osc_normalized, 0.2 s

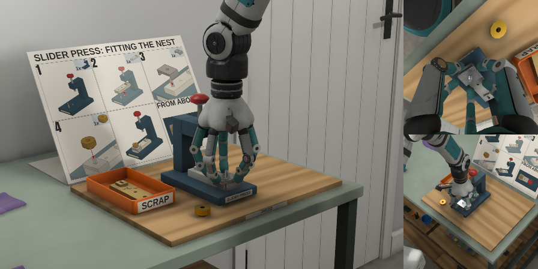R 574 -83 63, 0 1 -100, 91 -43 0, 51, tips 0 -34 146, 32 -11 146, 19 27 146, -20 27 146, -32 -11 147. Base. Camera 120 996 475, 41 -87 -28, -91 -42 -1

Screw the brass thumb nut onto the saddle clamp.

[-0.017, 0.023, 0.084, 0.000, 0.000, 0.000, 0.37, 0.000, 0.000, 0.000, 0.000, 0.000, 0.000, 0.000, 0.000, 0.000, 0.005, -0.007, 0.001, 0.011, 0.006, -0.007, 0.000, 0.000, 0.000]
